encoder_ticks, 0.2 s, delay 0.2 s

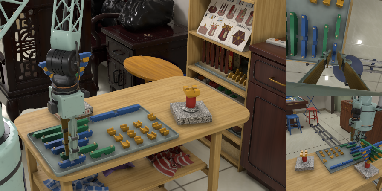R joints -39 58 142 0 -20 38, 388 283 65, 0 0 -100, 1 -100 0, 28. Torso joints 228. Base. Camera -79 -1015 923, 46 78 -43, 86 -51 -1
1610,2710,3663,2054,1818,2475,28,228,0,0,2048

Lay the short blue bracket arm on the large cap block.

1609,2735,3654,2053,1802,2474,28,228,0,0,2048
